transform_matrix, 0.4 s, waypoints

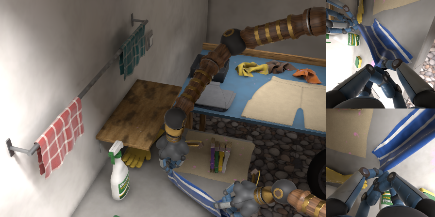R 650 50 1017, 9 -9 -99, 47 88 -4, 0, tips 0 -3 174, -25 0 111, 8 13 180, 18 0 144. L 418 175 1013, 75 -14 -64, -45 -83 -34, 0, tips 0 5 175, -27 0 110, 0 -13 180, 12 0 139. Base. Camera 279 1205 2206, 27 -76 -59, -95 -32 -1
right matrix: -0.879 0.468 0.092 0.650 0.461 0.883 -0.089 0.050 -0.123 -0.035 -0.992 1.017; gripper: 0.000; thumb: 0.000 -0.003 0.174; index: -0.025 0.000 0.111; middle: 0.008 0.013 0.180; ring: 0.018 0.000 0.144
left matrix: 0.481 -0.449 0.753 0.418 -0.545 -0.826 -0.144 0.175 0.687 -0.341 -0.642 1.013; gripper: 0.000; thumb: 0.000 0.005 0.175; index: -0.027 0.000 0.110; middle: 0.000 -0.013 0.180; ring: 0.012 0.000 0.139
base: 0.000 0.000 0.000

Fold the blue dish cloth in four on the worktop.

right matrix: -0.882 0.466 0.070 0.638 0.463 0.884 -0.061 0.024 -0.090 -0.021 -0.996 1.042; thumb: 0.000 -0.002 0.173; index: -0.026 0.000 0.114; middle: 0.007 0.009 0.178; ring: 0.026 0.000 0.134
left matrix: 0.415 -0.422 0.806 0.405 -0.629 -0.773 -0.080 0.150 0.657 -0.474 -0.586 1.038; thumb: 0.000 0.001 0.173; index: -0.026 0.000 0.114; middle: 0.000 -0.006 0.176; ring: 0.018 0.000 0.129
